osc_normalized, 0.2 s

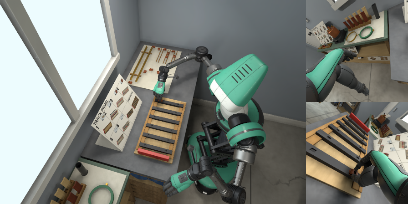R 482 -265 853, 6 12 -99, 42 90 14, 3, tips 15 33 124, 16 57 125, 6 45 63, -10 43 56, -22 41 51. L 515 386 1026, 1 -1 -100, -99 -17 -1, 96, tips 15 12 123, 21 -106 124, 4 -106 125, -13 -107 122, -28 -104 102. Base. Camera 662 646 2046, -8 -60 -80, -99 14 0

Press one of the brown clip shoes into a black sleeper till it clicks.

[0.016, 0.006, -0.017, -0.060, 0.106, -0.015, 1.00, 0.000, 0.000, 0.000, 0.000, 0.000, 0.000, 0.000, 0.000, 0.000, 0.001, 0.000, -0.008, 0.000, 0.000, 0.000, 0.000, 0.000, 0.000, 0.000, 0.000, 0.000, -1.00, 0.000, 0.000, 0.000, 0.000, 0.000, 0.000, 0.000, 0.000, 0.000, 0.000, 0.000, 0.000, 0.000, 0.000, 0.000, 0.000, 0.000, 0.000]
